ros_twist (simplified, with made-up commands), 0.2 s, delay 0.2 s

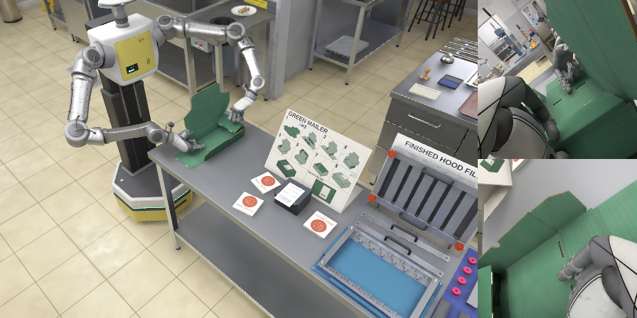R 586 -25 46, -8 98 -21, 76 -8 -64, 59, tips 10 -1 134, 17 101 137, 7 47 80, -11 44 71. L 658 170 64, 0 -26 -97, 2 97 -26, 6, tips 17 -31 121, 21 -57 112, 7 -48 70, -11 -46 61. Base. Camera 1723 -946 1245, -50 54 -68, 73 68 -1

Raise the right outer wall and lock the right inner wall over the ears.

right_twist: {linear: {x: 0.000, y: -0.002, z: 0.000}, angular: {x: 0.00, y: 0.00, z: 0.00}}
right_gripper: {position: 0.066}
right_thumb: {thumb_x: 0.000, thumb_y: 0.000, thumb_z: 0.000}
right_index: {index_x: 0.000, index_y: -0.017, index_z: 0.006}
right_middle: {middle_x: 0.000, middle_y: 0.000, middle_z: 0.000}
right_ring: {ring_x: 0.000, ring_y: 0.000, ring_z: 0.000}
left_twist: {linear: {x: 0.000, y: 0.014, z: -0.020}, angular: {x: 0.44, y: -0.01, z: 0.02}}
left_gripper: {position: 0.010}
left_thumb: {thumb_x: 0.000, thumb_y: 0.010, thumb_z: 0.005}
left_index: {index_x: -0.001, index_y: -0.006, index_z: 0.005}
left_middle: {middle_x: 0.000, middle_y: -0.002, middle_z: 0.009}
left_ring: {ring_x: 0.000, ring_y: 0.001, ring_z: 0.009}
cmd_vel: {linear: {x: 0.000, y: 0.000}, angular: {z: 0.00}}
